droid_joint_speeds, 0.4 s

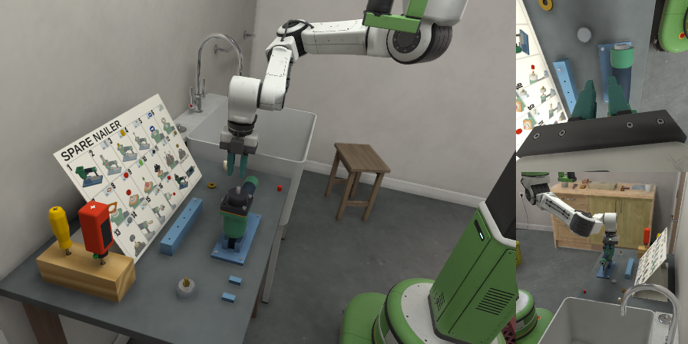R joints 34 80 -115 129 66 -77 1, 696 155 176, 0 0 -100, -99 -15 0, 23. Torso joints 564. Base. Camera 465 900 657, 19 -83 -52, -95 -29 11

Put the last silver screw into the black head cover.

[-0.13, 0.07, -0.01, -0.48, 0.20, 0.23, -1.04, 0.76, 0.001, 0.000, 0.000, 0.000]
